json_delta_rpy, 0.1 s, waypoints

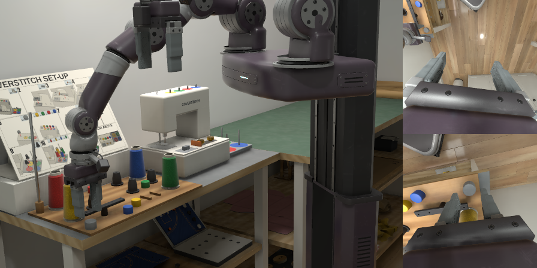R 526 -54 58, 1 -1 -100, 81 59 0, 44. L 374 182 432, 0 0 -100, -40 92 0, 94. Base. Camera 582 1254 537, -26 -94 -23, -96 27 -3

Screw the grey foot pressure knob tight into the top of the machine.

{"right": {"position": {"x": -1.9, "y": 0.5, "z": -4.0}, "rotation": {"roll": 0.0, "pitch": 0.0, "yaw": -0.3}}, "left": {"position": {"x": 0.1, "y": -0.2, "z": 0.1}, "rotation": {"roll": 0.2, "pitch": -0.3, "yaw": -0.7}}, "base": {"forward": -0.3, "left": -0.7, "turn_left": 0.0}}
